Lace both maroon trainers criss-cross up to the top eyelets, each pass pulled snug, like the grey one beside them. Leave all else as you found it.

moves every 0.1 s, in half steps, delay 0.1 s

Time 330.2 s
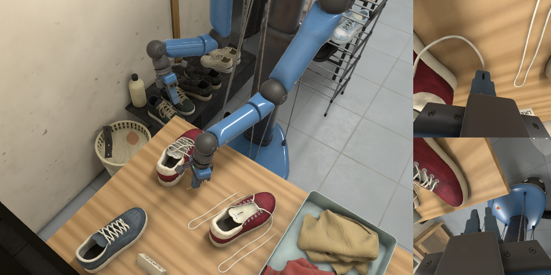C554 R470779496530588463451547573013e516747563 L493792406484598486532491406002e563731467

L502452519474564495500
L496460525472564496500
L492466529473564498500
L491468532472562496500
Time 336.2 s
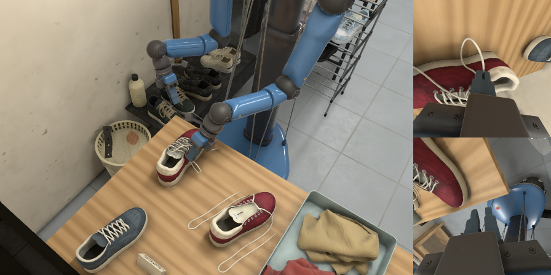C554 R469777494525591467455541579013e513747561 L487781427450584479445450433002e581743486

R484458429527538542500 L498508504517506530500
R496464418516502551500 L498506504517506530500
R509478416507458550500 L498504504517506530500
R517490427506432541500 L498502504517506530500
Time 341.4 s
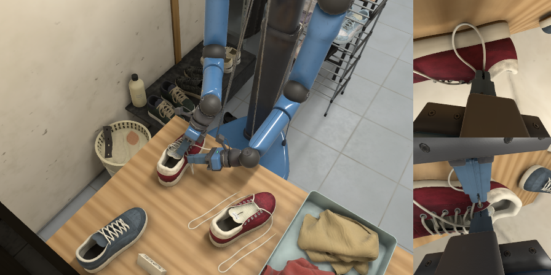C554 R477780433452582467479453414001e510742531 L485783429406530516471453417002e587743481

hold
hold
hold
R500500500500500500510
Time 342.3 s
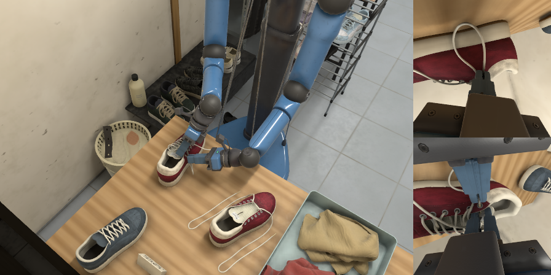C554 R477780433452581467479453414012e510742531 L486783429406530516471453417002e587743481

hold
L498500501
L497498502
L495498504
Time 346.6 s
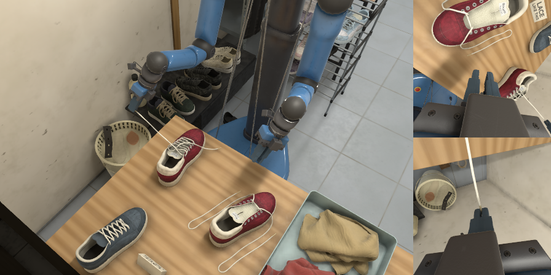C554 R430760471453586482456459420002e499744540 L547758411460587471409459502013e598746493

R489498508 L588480461472546453500
L587480462477546452500
L582480463483542455500
R500498500 L572484469490536460500
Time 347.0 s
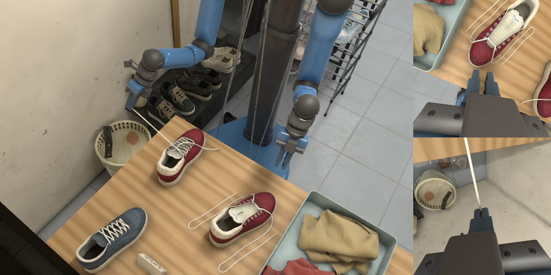C554 R427760472453586481456459420002e498744541 L566754403479591463407494538013e598746488

L550488477493526470500
L530494487497516482500
hold
L502500499
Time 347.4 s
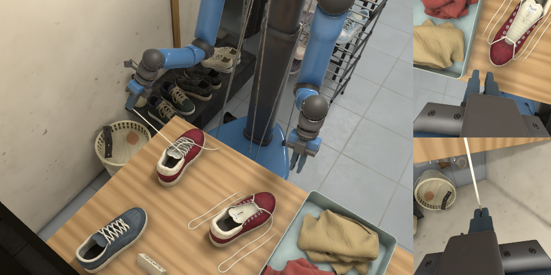C554 R427760472453586481456459420002e498744541 L576752399490592462416512552013e598745484

hold
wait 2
R517504502492514493500
R536510505485528484500
R558514507478540474500
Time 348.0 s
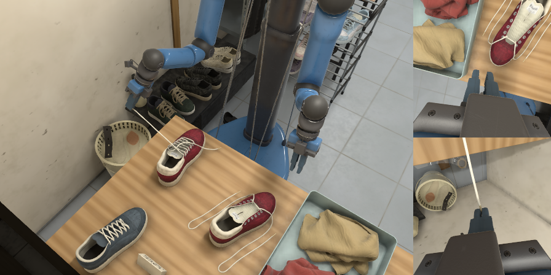C554 R430760473455587481449458425002e499744542 L576752399490592462416512552013e598745483

R572518506475552466500
R579520508476558465500
R580520507478560464500
R582522509482562463500
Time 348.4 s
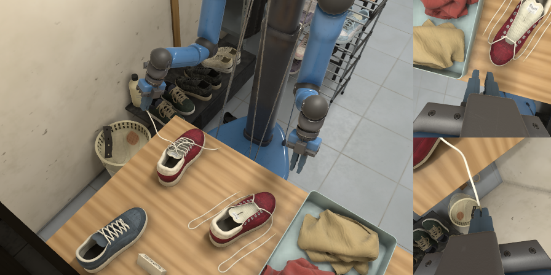C554 R443764474467592480420461454002e502745545 L576752399490592462416512552013e598745483

R582522509487562462500
R579528508491562464500
R570536507498560467500
R556556508504554472500
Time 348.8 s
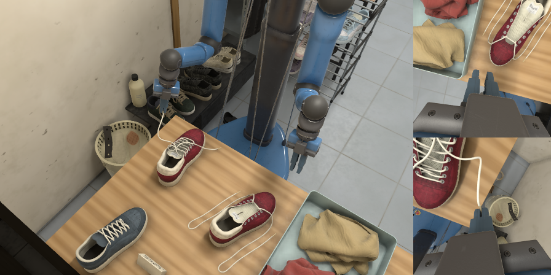C554 R461769476483597481401483501002e506746550 L576752399490592462416512552013e598745483

R538576507510546477500
R522590506514538482500
R512594506516530488500
R506586505514522492500
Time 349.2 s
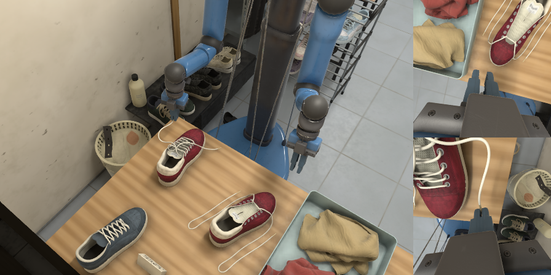C554 R470785477496600492407499536002e507746551 L576752399490592462416512552013e598745483

R502570503508514494500
R501552502503506498500
R501538502500502500514
R501522502
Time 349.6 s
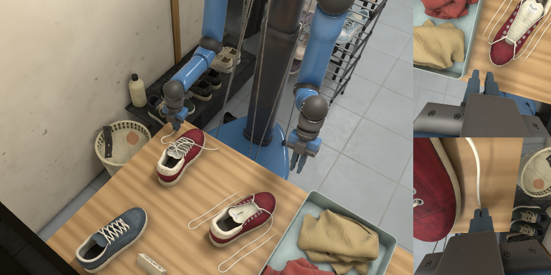C554 R471802478500600500412500547002e507746550 L576752399490592462416512552013e598745483

R500506500
hold
hold
hold
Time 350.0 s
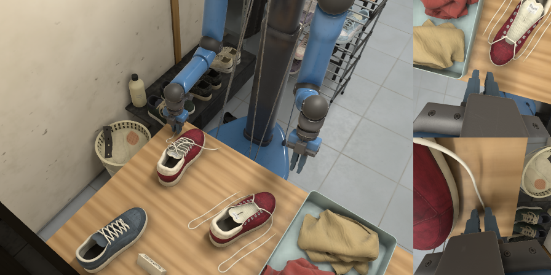C554 R471804478500600500412500547016e507746550 L576752399490592462416512552013e598745483

hold
hold
hold
hold
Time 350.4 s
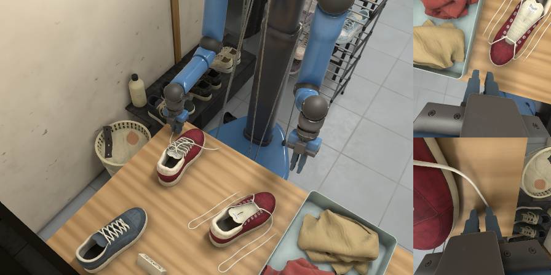C554 R471804478500600500412500547016e507746550 L576752399490592462416512552013e598745483

hold
R500478500497500502500
R500450500494500505500
R500418500489500506500
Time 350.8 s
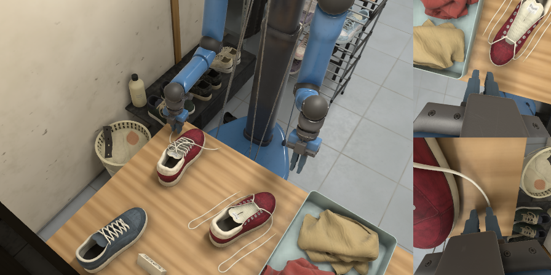C554 R471800478499600498412500547016e507746551 L576752399490592462416512552013e598745483

R502396499485500506497
R509386488483500508500
R518386471482502506500
R532406443482504503497
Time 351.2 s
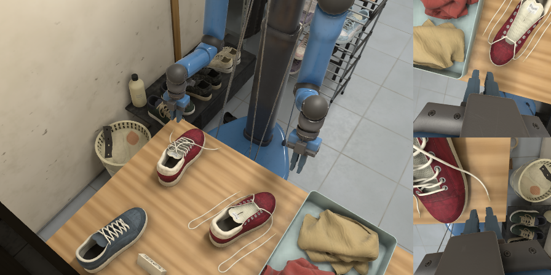C554 R472781477494599488412500547016e508747553 L576752399490592462416512552013e598745483

R549428418486506501500
R558442404488506497500
R558450401486506495500
R556456405488506494500
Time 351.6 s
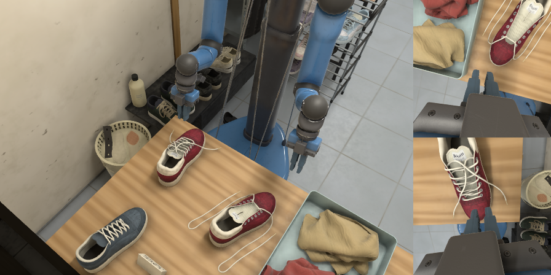C554 R481764461492597477414505550013e506745542 L576752399490592462416512552013e598745483

R550460417491504494500
R535470441492502496500
R522482463495502496500
R512492483
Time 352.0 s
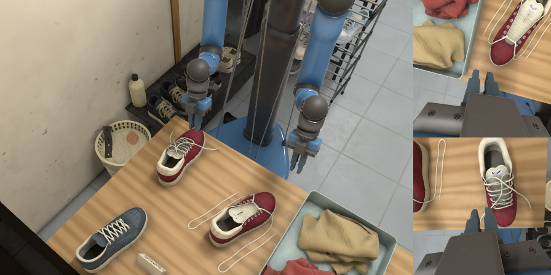C554 R492755443495595470416512552013e506741528 L576752399490592462416512552013e598745483

hold
hold
hold
hold
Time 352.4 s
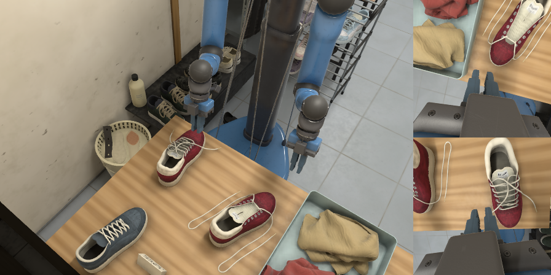C554 R494754441495595469416513553013e507740526 L576752399490592462416512552013e598745483

R500504500 L500502500
R500514500e500516503 L500514500e500516500
R500524500e500528500 L500524500e499528498
R500522500e500528500 L500524500e499528498
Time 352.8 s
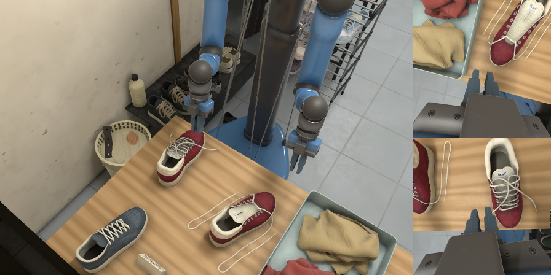C554 R494756441495595469416513553013e507742527 L576753399490592462416512552013e598746484

R499510498e500514500 L500512500e499514498
hold
hold
hold
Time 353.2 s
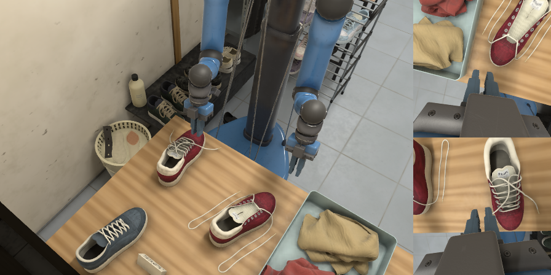C554 R493759441495595469416513553013e506745526 L576756399490592462416512552013e597750483

hold
hold
B500503499
B500507497
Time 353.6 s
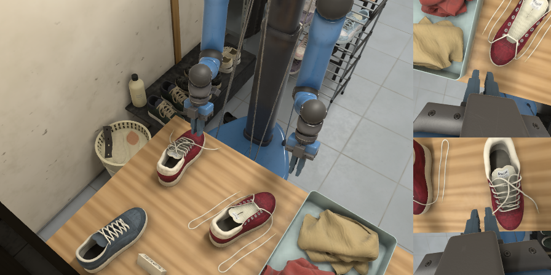C554 R493759441495595469416513553013e507745526 L576756399490592462416512552013e598750483

B499513494
L503500498500500500500 B499519491
B499526489
B499531487
